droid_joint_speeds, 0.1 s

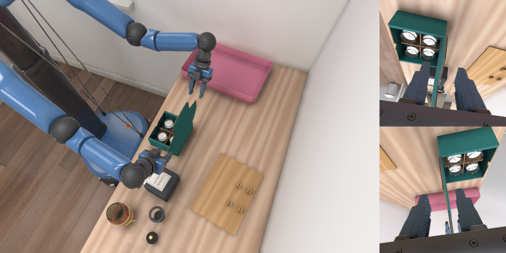R joints 10 45 55 43 -103 -89, 679 -166 227, 2 67 -74, -100 2 0, 40. L joints 3 48 57 31 -105 -87, 686 140 234, -1 -51 -86, 100 -2 0, 40. Torso joints 736. Base. Camera 960 -420 1123, -23 40 -89, 91 40 -6

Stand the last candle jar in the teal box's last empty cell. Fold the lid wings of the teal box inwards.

[-0.10, -0.12, 0.03, -0.05, 0.19, -0.01, 0.75, -0.07, -0.01, -0.22, -0.03, 0.21, -0.10, 0.75, 0.000, 0.000, 0.000, 0.00]
